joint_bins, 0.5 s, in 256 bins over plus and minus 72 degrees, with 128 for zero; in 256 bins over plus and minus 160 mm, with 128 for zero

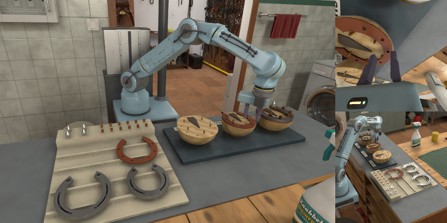R joints -40 45 -10 67 -16 82 53, 575 358 119, 0 -1 -100, 73 68 -1, 33. Torso joints 437. Base. Camera 1159 -196 486, -85 30 -44, 31 95 3

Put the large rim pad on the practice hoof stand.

142 114 127 153 132 114 116 116 128 128 128 128
